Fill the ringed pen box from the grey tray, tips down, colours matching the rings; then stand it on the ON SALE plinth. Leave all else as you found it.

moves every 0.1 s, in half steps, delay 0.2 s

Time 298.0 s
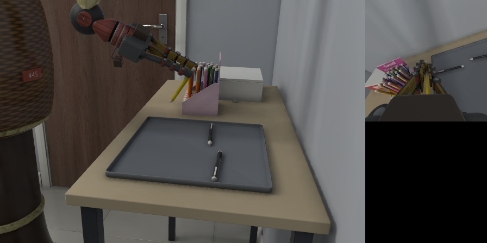C520 R503546480591539512497535407009e440416471

R486486555487464457500
R488488551488466455500
R492486549489466456500
R494486550488468459500
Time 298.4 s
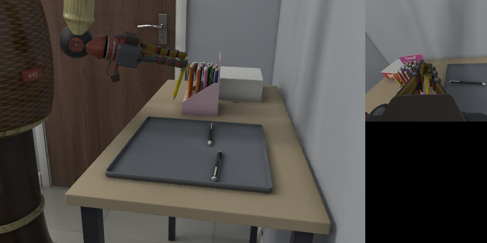C520 R500543492593514533530521407009e441432467

R502488546490472467500
R509494538493480483500
R513498525497488495500
R508498512497494499500
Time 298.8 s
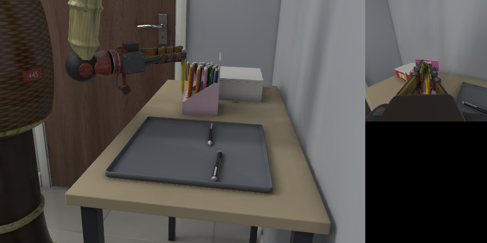C520 R500540502585493551552503414009e443441467

R502498504
Re486504503
hold
hold
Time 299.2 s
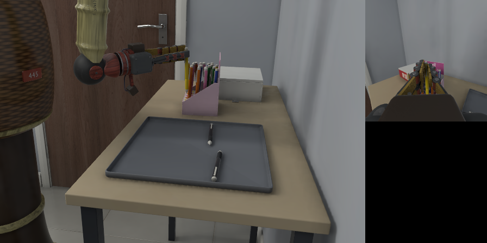C520 R501541505583493555555501416009e443441467

R497498499
hold
hold
hold
hold
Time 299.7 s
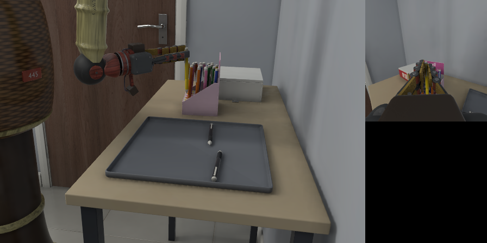C520 R501541505583493555555501416009e442441467

R496496497
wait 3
R500508500
R501520502
R501526502
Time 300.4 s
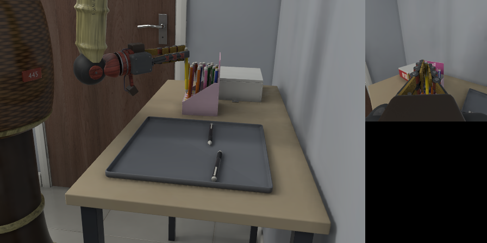C520 R502542505583493555555501417009e442442467

R500528500
R500532500
R501534502496500502500
R505532506493500508500
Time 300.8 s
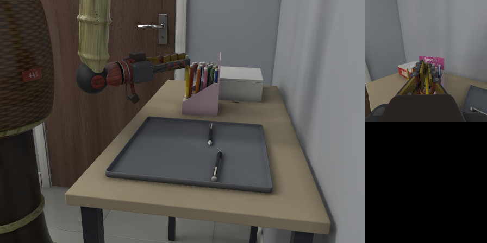C520 R502549505583493555555501417009e444449467

R508526507490500512500
R505512504493500508500
hold
hold
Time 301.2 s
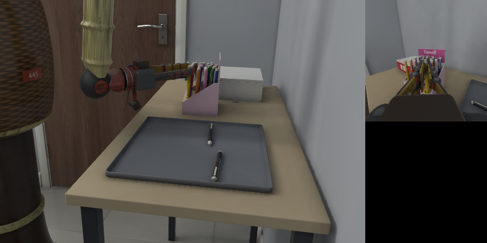C520 R504555507583500555555500417009e445450469

hold
R497498499500500500510
R497496499498500501505
R497496499
R497496499500500500500
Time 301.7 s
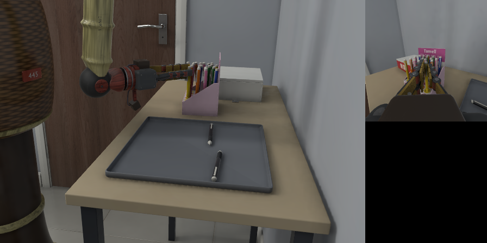C520 R504555507583501555555500417009e445450469

hold
hold
R496494497e496500500
R487486493498500496500e490496494
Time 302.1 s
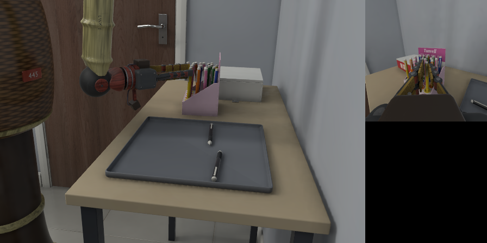C520 R504555507583501555555500417014e445450469

R479476486495498491500e485494485
R473472478486494478500e487504466
R468476474478488462500
R475482473473484453500
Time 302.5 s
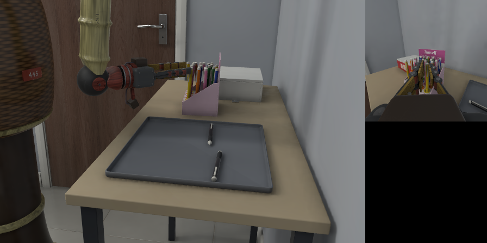C520 R501552505583499556556495417014e442449465

R480488474470484450500
R484492479470484450500
R485494481472484449500
R490496480471484448500
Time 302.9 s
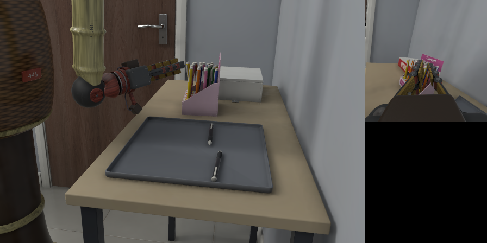C520 R497549499573485566557460428014e438456456

R493498481469486449500
R497496481470486450500
R498498483470484450540
R500500482470484450540
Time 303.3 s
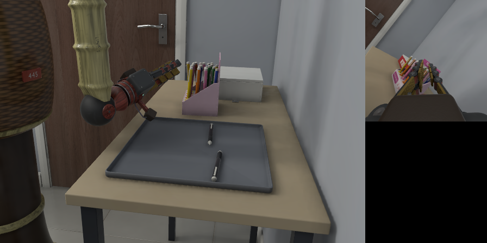C520 R495549496558476578542427447014e436464450

R502502483470486450540
R505502484470486450540
R506502486468486451540
R507502487468486451540
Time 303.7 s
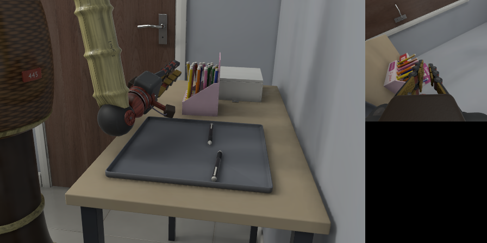C520 R496550492540477589515406469019e437468447

R510502488470484450540
R511504490470484450540
R512506492470484450540
R513506491470486450540
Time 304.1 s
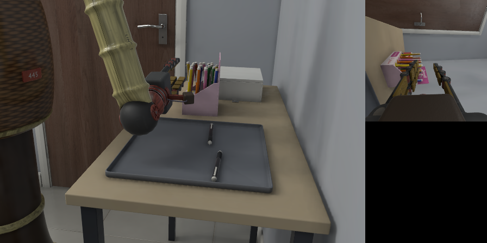C520 R498551489522487597481402491052e438468447

R514508493470486450540
R513508495468486451540e500496509
R515508494468484451540e507486510
R514508497470484450539
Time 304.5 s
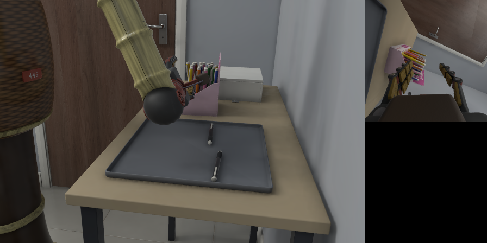C520 R501554488510503599447416508088e438467448

R517508498470484450500
R515512499468486451500
R518510500468486451500
R515510503470484450500
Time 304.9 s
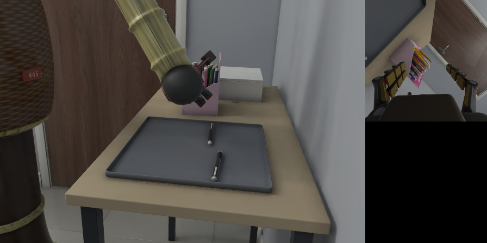C520 R505557488503524597419444516123e439461451

R517512502470484450500
R521516505469486453500
R522520509472488458500
R522522509481492472500
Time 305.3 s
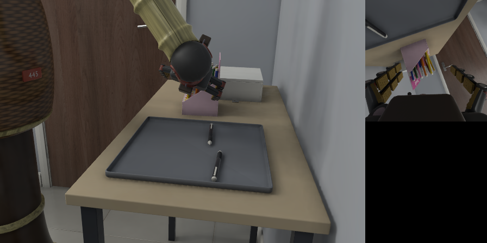C520 R510560488506543590403481515131e436456456

R520520508491496487500
R512512505
R504504503
hold
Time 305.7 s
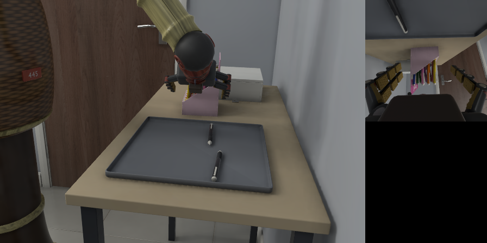C520 R515565490509552585401500510131e437457459

hold
hold
hold
R499496498
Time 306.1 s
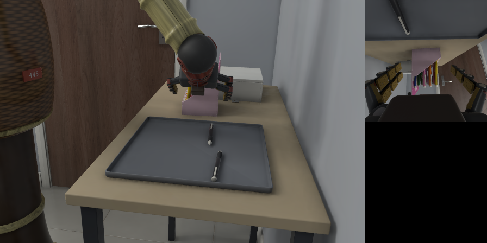C520 R515566491509552585401500511131e437457459

hold
hold
hold
R499506523
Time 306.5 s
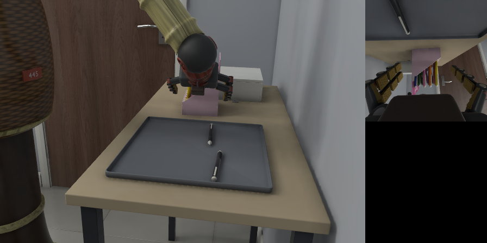C520 R515566491509552585401500511131e437457459

R502518546499498498500
R503530562
R504534561
R504534559
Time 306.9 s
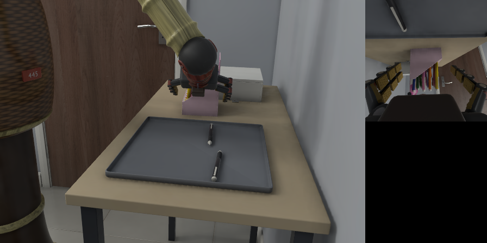C520 R516570499509552585400500510131e439459463

R503528555
R502524544
R501518536
R499512523
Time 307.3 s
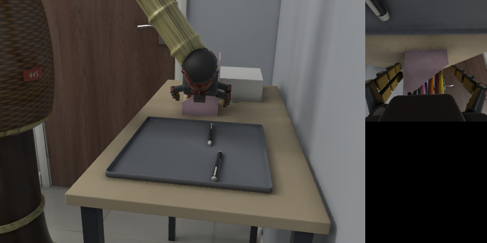C520 R518577511508553585400500510131e441464468

R498504514
R498500505
R496498502
hold
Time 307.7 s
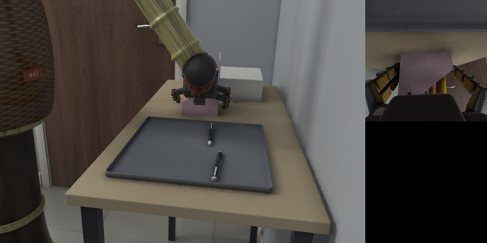C520 R518580515509553585401501510131e441465470

R497496499500500500466
hold
hold
hold
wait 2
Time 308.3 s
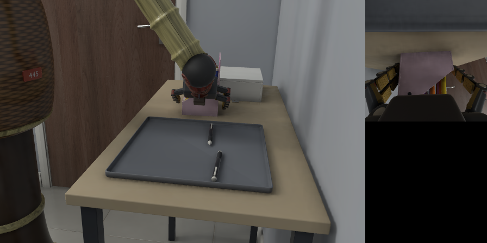C520 R518580515509553585401501510131e441465470

hold
hold
hold
hold
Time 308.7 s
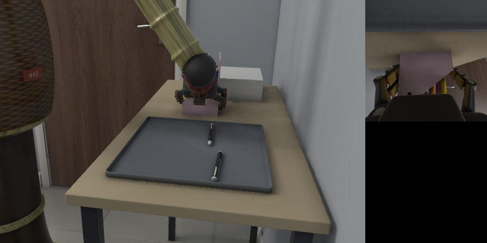C520 R518580515509553585401501510109e441465470

hold
R496492500
R496486500
R497474499
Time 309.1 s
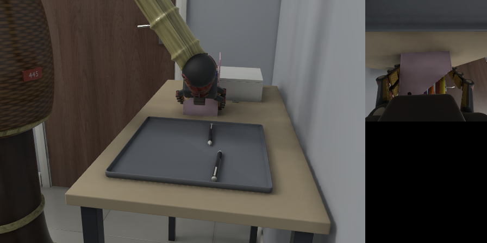C520 R518579514509553585401501510106e441465470

R499466498
R499462498502500499500
R497466499
R497478499
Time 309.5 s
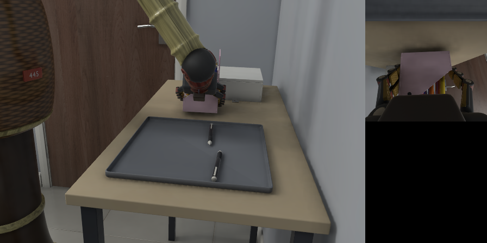C520 R518575515509553584401501510106e440461470

R497490499
hold
hold
R497488499
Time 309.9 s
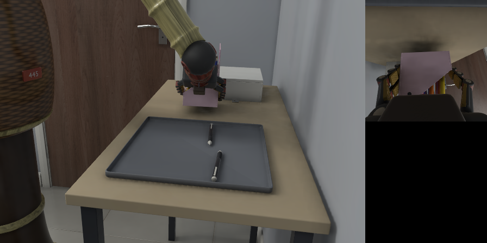C520 R518572515509553585401501510106e440459470

R498480501
R500466504
R505454509
R511440517
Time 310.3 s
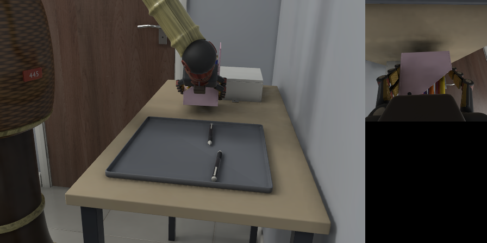C520 R518570515509553585401501511106e439457471

R517432529
R528432542
R536436551503502501500
R543444561
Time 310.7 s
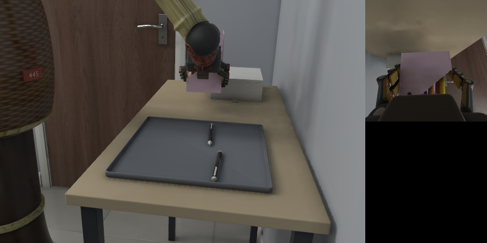C520 R521558520509553584401501511106e439448474

R547454566502504499500
R549466569
R548474572502504499500
R549484574502504499500e537514537
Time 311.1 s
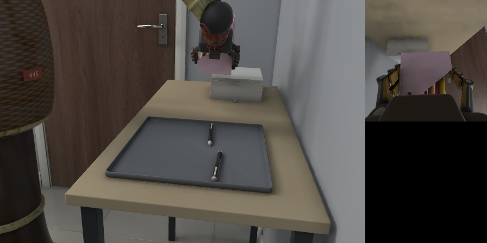C520 R531548533510553584401500512106e443445481

R551492573501504497500
R551502573501506497500
R550510571e546534537
R544520563502504499500
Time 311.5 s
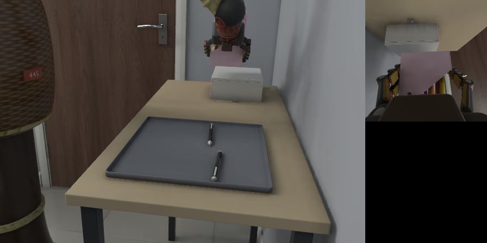C520 R543546550512552584401500514106e450448489

R537526555502504499500
R527528540e532544526
R518526527501504497500e532530519
R509518513
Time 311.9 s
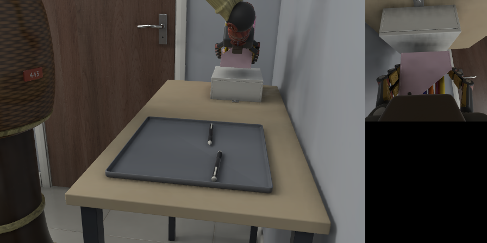C520 R552552564513552584401499516106e457455496

R504512507
R501502502
R497500499
hold
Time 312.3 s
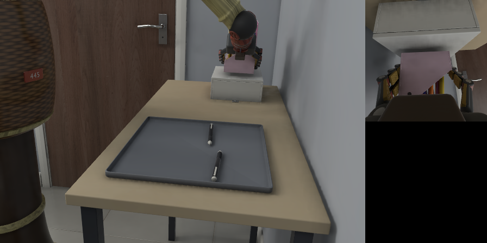C520 R555557567514552584401500517106e460458498

hold
hold
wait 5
R495498498
R496502500
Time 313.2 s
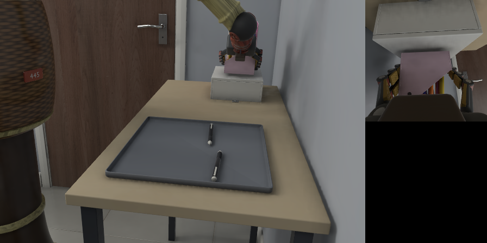C520 R555557567515552584401500517106e460458498

R497502499
R497500499
R496500497
R495502498
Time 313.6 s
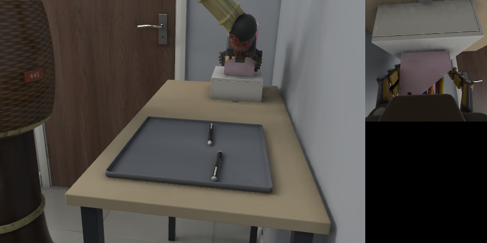C520 R555558567515552584401500517106e460459498

R496500497
R495500498
R495494498
hold
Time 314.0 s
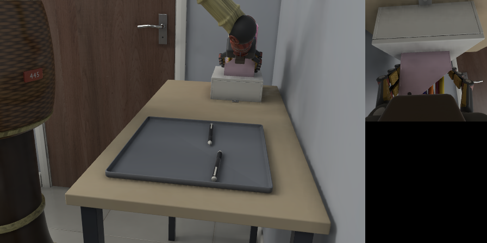C520 R555559567515552584401500517106e460460498

hold
R497494499
hold
hold
R497494499500500500526
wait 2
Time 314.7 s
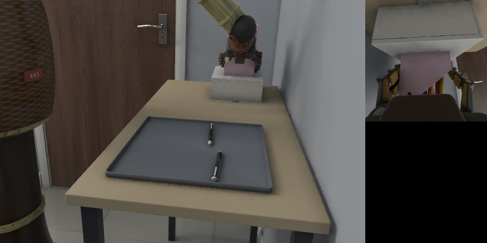C520 R555559567515552584401500517106e460460498

hold
R495496498
hold
hold
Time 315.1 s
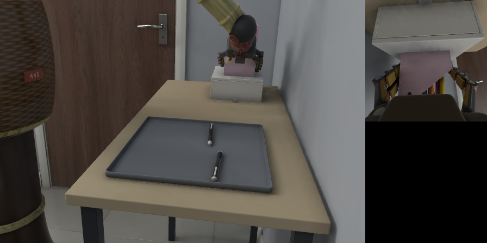C520 R555559567515552584401500517121e460460498

hold
R497492495
R494486485
R490474467
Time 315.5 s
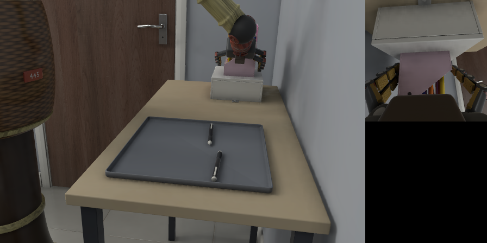C520 R555559567515552584401500517132e460460498

R487460448
R487446435
R484440425
R483432423
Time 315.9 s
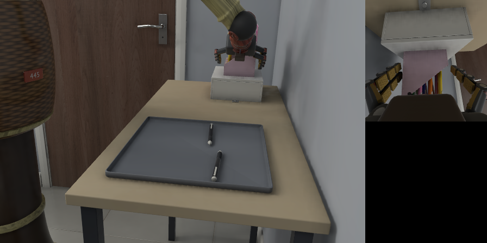C520 R554554559515552584402500518132e458452492

R485426427
R487422437
R488426450
R491436466
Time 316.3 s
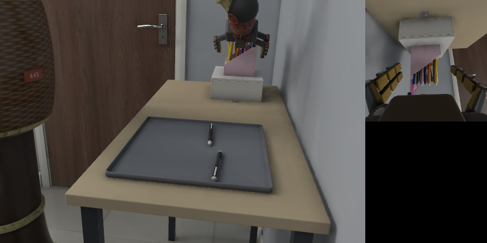C520 R551540543516552584402500518132e454439484

R493456479
R495474491
hold
hold
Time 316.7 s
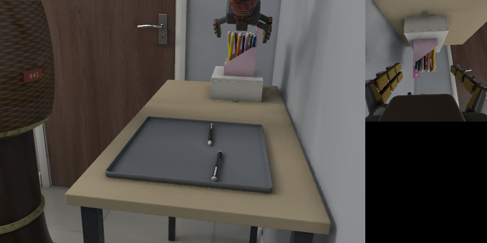C520 R550529536515552584402500518132e452432482

R496496497
hold
hold
hold
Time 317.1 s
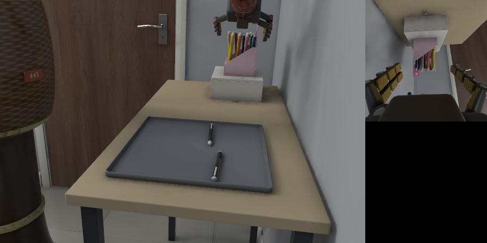C520 R550529536515552584402500517132e452432482

hold
hold
hold
hold
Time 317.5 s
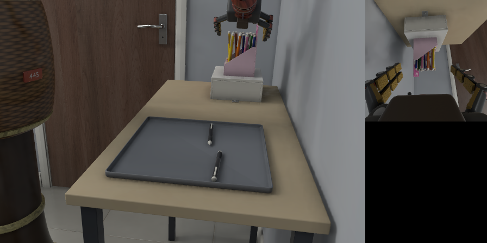C520 R550529536515552584401500517132e452432482

hold
hold
hold
hold
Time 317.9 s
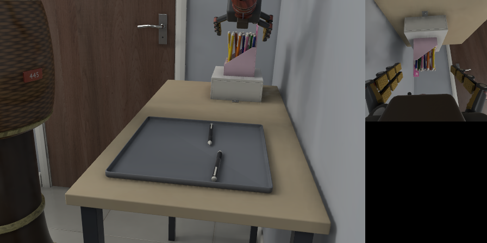C520 R550529536515552584401500517132e452432482

done
